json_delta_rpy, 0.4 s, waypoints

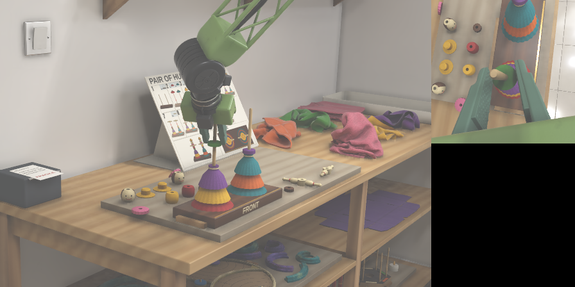R 1020 150 996, 21 -57 -80, -94 -34 0, 31. Camera 95 1469 1389, 56 -80 -24, -81 -58 3

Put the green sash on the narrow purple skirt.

{"arm": {"position": {"x": -0.1, "y": -0.1, "z": -37.6}, "rotation": {"roll": 0.5, "pitch": -0.2, "yaw": -0.1}, "grip": 0.23}}
